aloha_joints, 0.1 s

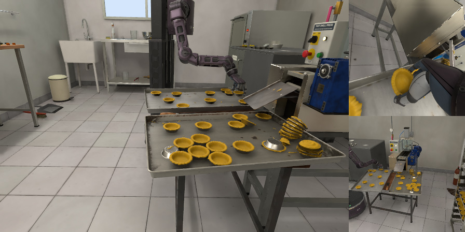R joints 14 22 -15 80 -1 -61 44, 519 -272 51, 0 0 -100, 89 -46 0, 41, tips 13 3 104, 13 77 105, 5 37 56, -8 34 51, -18 33 46. Torso joints 607. Base. Camera 561 -1525 359, -32 87 -37, 94 35 2
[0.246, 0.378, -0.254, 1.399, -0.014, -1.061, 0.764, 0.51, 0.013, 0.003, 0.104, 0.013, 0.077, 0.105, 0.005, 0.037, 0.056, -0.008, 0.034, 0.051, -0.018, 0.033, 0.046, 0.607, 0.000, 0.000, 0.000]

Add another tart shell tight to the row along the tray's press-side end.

[0.197, 0.377, -0.275, 1.502, -0.018, -1.101, 0.758, 0.33, 0.013, 0.009, 0.105, 0.013, 0.070, 0.106, 0.005, 0.037, 0.054, -0.008, 0.034, 0.049, -0.018, 0.033, 0.045, 0.607, 0.000, 0.000, 0.000]
